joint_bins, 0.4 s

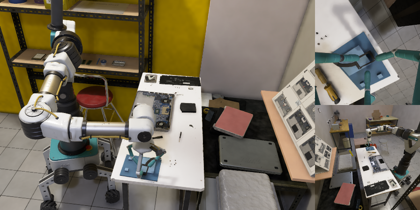R joints 118 110 -112 99 -97 87 -14, 334 -602 754, 0 0 -100, -100 -9 0, 42, tips 0 -28 167, 23 14 167, -24 14 167. Torso joints 229. Camera 183 -1361 1668, 21 78 -59, 97 -23 4

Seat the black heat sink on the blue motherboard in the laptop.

127 128 126 129 127 124 128 64 128 128 128 128 128 128 128 128 128 128
